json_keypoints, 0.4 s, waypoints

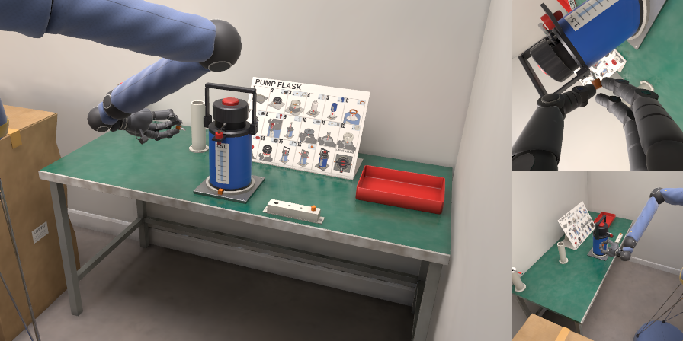R 778 60 244, 95 -14 -27, -12 64 -76, 2, tips 0 -14 176, 15 15 179, -15 7 176. Base. Camera -230 -1223 846, 67 60 -43, 68 -74 2
{"arm": {"points": [663.4, 76.9, 277.0, 779.0, 53.1, 252.8, 776.3, 67.5, 235.8], "thumb": [0.0, -14.0, 176.5], "index": [15.2, 15.2, 178.7], "middle": [-15.2, 6.8, 176.1]}, "base": [0.0, 0.0, 0.000]}

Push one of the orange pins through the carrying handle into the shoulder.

{"arm": {"points": [723.1, 100.0, 255.2, 841.1, 76.4, 256.5, 841.5, 85.8, 238.8], "thumb": [0.0, -9.5, 174.7], "index": [15.2, 8.8, 176.6], "middle": [-15.2, 7.2, 176.2]}}
